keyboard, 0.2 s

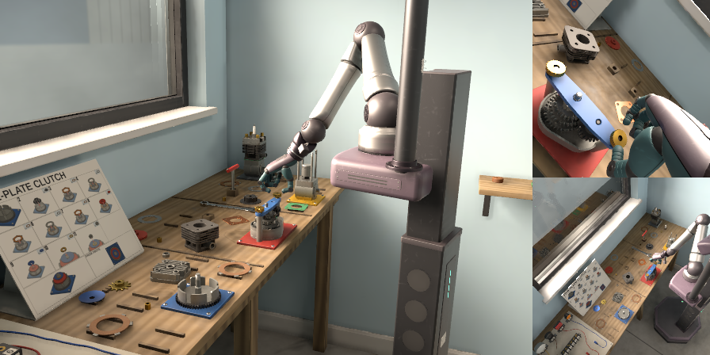R 38 503 1662, 0 100 0, -100 0 9, 20, tips 17 22 107, 17 72 108, 6 44 74, -10 40 66, -21 39 60. Base. Camera 618, 0 26 97, 100 -1 0

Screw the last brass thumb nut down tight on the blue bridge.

> q25
